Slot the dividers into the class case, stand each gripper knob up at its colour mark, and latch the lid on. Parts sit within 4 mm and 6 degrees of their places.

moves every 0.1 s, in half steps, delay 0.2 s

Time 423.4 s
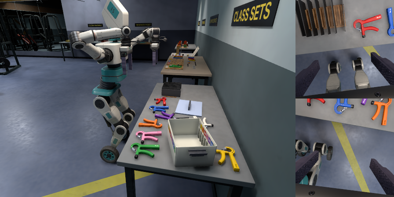C524 R463574537500600500482500402128e393518512 L515577612499600499482499402128e499516685

hold
R500494500 L500494500
R500482500e500482500 L500482500e500482500
R500466500e500464500 L500464500e500464500
R500454500e500456500 L500454500e500456500
R500450500e500454503 L500450500e499456499
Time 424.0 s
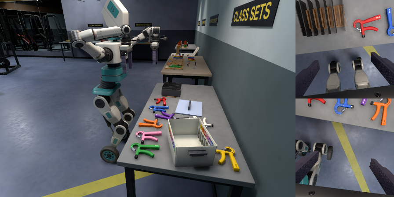C524 R463570536500600500482500402128e393514512 L515572612499600499482499402128e499512685

R500454500e499458501 L500454500e499458499
R500462500e500462500 L500462500e500460500
R500472500e500466497 L500472500e501464501
R500488500e500480497 Le504478501
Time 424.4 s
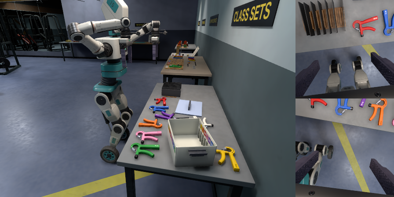C524 R463561537500600500482500402128e393507513 L515563612499600499482499402128e498505685

hold
hold
hold
hold
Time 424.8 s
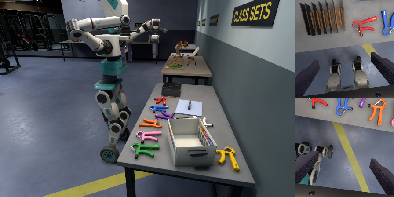C524 R463558537500600500482500402128e393502512 L515561612499600499482499402128e499500685

hold
B500500496
B500500489
B500500481
B500500473
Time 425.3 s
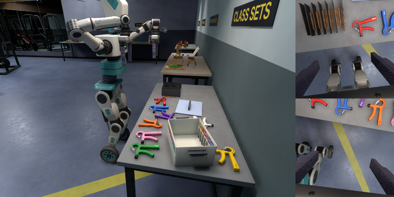C524 R462558536500600500481500402128e392502512 L515561611499600499481499402128e499500685

R499500499 L499500499 B500500466
B500500459
B500500452
L499498499 B500500446
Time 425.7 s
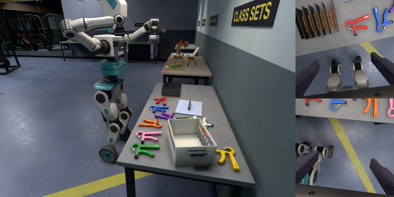C524 R450558531500600500470500404128e378502515 L511561600499600499470499405128e503500674

R497500500 B500500440
B500500435
B500500431
B500500427
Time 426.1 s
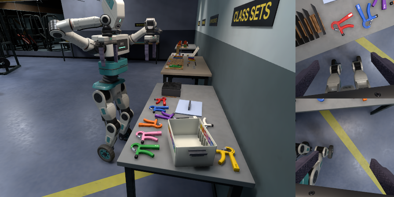C524 R429558525500600500453500411128e355503523 L501560581499600500453499412128e508500656

L500500500 B500500424
B500500422
L499500499 B500500420
B500500419
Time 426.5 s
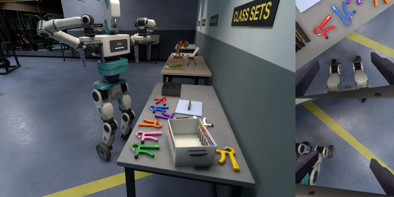C524 R402558523500600500434500425128e329503538 L485560561499600500434499425128e508500632

L500500500 B500500419
B500500420
B500500421
B500500424
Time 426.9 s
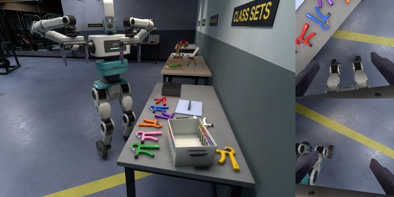C524 R372558529500600500417500444128e306503562 L462561545499600500417500444128e503500607

B500500427
B500500430
B500500435
B500500440
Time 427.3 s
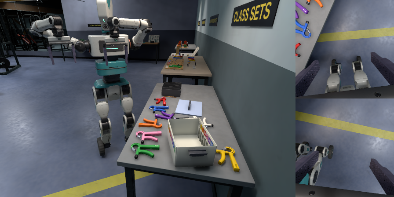C524 R348558540500600500407500464128e290503587 L439561535499600500407500464128e493500587

B500500445
B500500451
B500500458
R501500499 L503500500 B500500465
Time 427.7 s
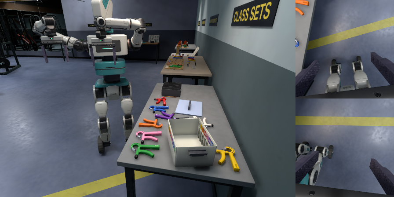C524 R333558551500600500402500479128e284503604 L422560531499600500402500479128e485500576

B500500473
B500500480
B500500488
R501500499 B500500495
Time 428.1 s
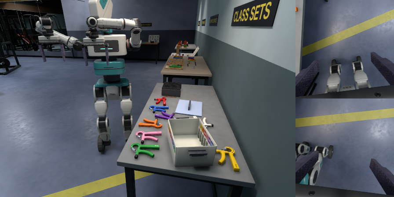C524 R324558559500600500401500489128e281502618 L411560531499600500401499489128e477500568

B504500499
L503500500 B511500500
B519500500
B526500500
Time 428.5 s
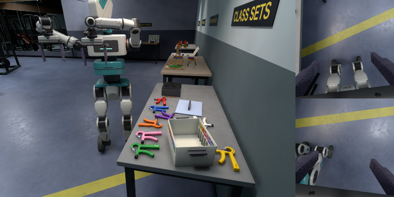C524 R323558558500600500400500491128e281502619 L410560529499600500400499491128e476500564

B533500500
B540500500
B547500500
B552500500
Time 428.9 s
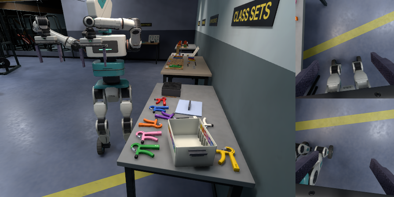C524 R325558546500600500400500491128e282502609 L411560517499600500400499491128e477500555

B556500500
R500500500 B560500500
B564500500
B567500500
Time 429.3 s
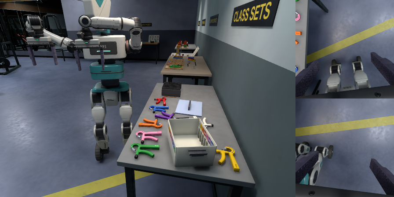C524 R327558519500600500400500491128e284502580 L414560490499600500400499491128e480500525

B568500500
B569500500
B569500500
B569500500
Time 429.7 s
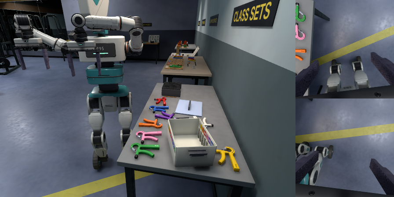C524 R330558489500600500400500491128e287502549 L416560459499600500400499491128e482500495

B567500500
B564500500
B561500500
B557500500
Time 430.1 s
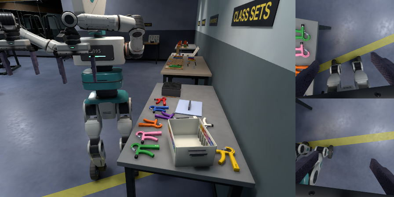C524 R333558458500600500400500491128e290502519 L419561429499600500400499491128e485500465

B553500500
B547500500
B541500500
B534500501
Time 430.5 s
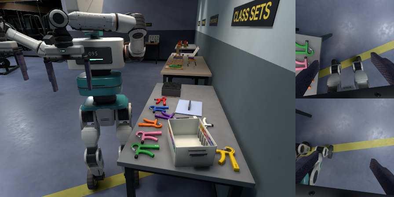C524 R335558434500600500400500491128e292502496 L421561405499600501400499491128e487500441

B527500500
B520500500
B513500500
hold
